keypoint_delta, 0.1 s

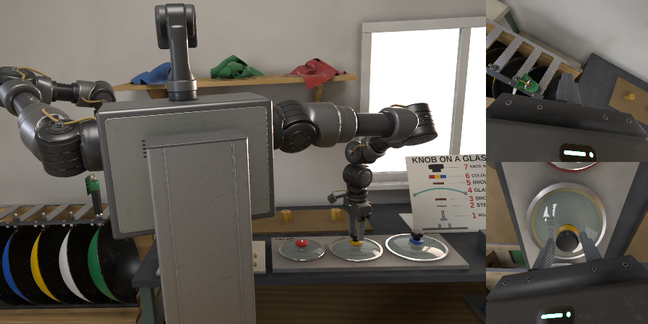R 358 617 1287, 0 100 0, -23 0 97, 49. L -473 329 1420, -18 71 68, 97 0 25, 0. Base. Camera 1497, -1 26 97, 100 5 0

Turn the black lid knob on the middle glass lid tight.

R500500500485500538513501462 L500500500504500501496500499 B500500500
